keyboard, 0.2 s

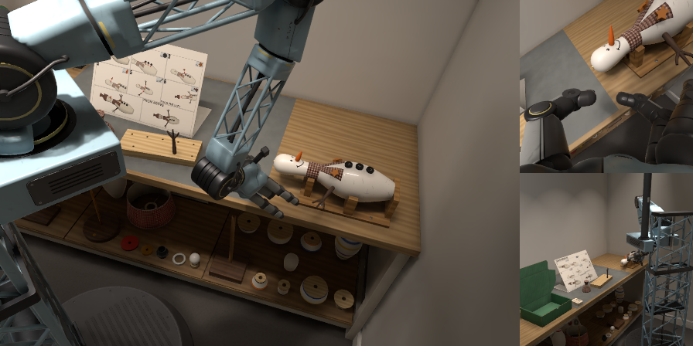R 88 829 808, 47 60 65, 62 30 -72, 31, tips 0 -28 158, 30 125 157, 0 26 160, -30 125 157. Base. Camera 961, 7 71 70, 100 -10 0

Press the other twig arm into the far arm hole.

> a44 f1 w19 k1 x1
